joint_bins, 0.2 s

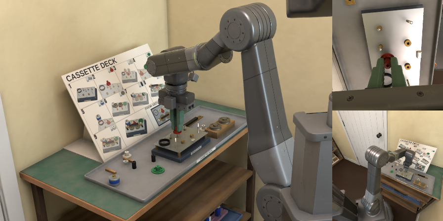R joints -37 26 83 1 71 -101, 471 233 879, 0 1 -100, -66 -75 0, 11. Torso joints 277. Base. Camera -882 353 1531, 91 -6 -40, -8 -100 -4

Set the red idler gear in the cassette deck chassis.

128 130 130 128 124 128 18 128 128 128 128
